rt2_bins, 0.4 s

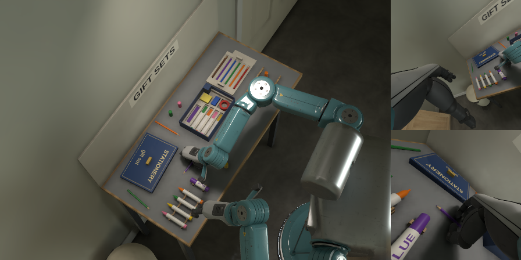R 632 -76 -4, 1 0 -100, 91 -41 1, 8, tips 18 31 106, 18 63 108, 6 44 74. L 471 188 325, 0 0 -100, -100 0 0, 96, tips 15 12 123, 21 -106 124, 4 -106 125. Base. Camera 350 541 1799, 15 -38 -91, -97 -23 -7

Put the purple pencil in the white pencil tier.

0 128 128 128 128 128 128 254 128 132 128 128 124 128 128 128 128 128 128 128 128 128 128 0 128 128 128 128 128 128 128 128 128 128 128 128
